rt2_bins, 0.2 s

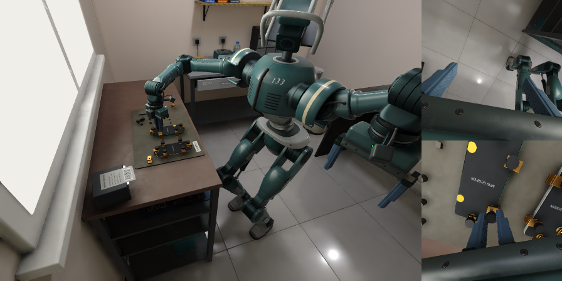R 487 -291 62, 0 0 -100, -31 95 0, 16. L 304 464 318, 0 0 -100, 0 -100 0, 110. Base. Camera 736 529 649, -44 -64 -62, -84 54 4

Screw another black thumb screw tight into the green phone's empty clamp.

0 128 128 126 128 128 128 235 128 128 128 128 128 128 0 128 128 128
